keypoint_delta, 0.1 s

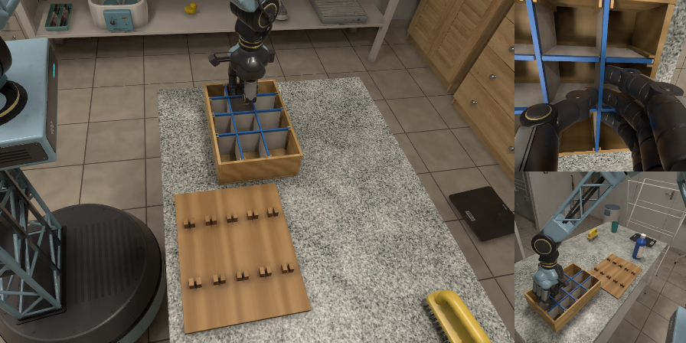R 20 670 797, -2 99 11, -21 -11 97, 0, tips 0 -12 175, 30 9 177, 0 9 178, -30 9 178. Camera 1610, 6 79 62, 100 -8 0

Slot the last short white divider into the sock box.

R499504500500500500500500500t500520490i500491496m500489495r500489495
